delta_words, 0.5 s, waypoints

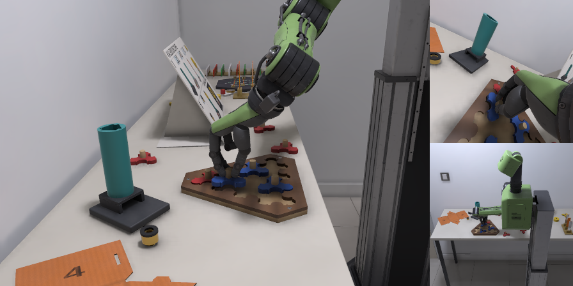R 17 295 650, -3 100 1, -85 -3 52, 5, tips 15 37 124, 23 58 125, 6 56 125, -10 43 57. Base. Camera 344, -1 35 94, 100 4 0

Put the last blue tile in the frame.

R right 1 down 10 cw 1 close 5t500507498i499494498m500497499r500500500 B500500500
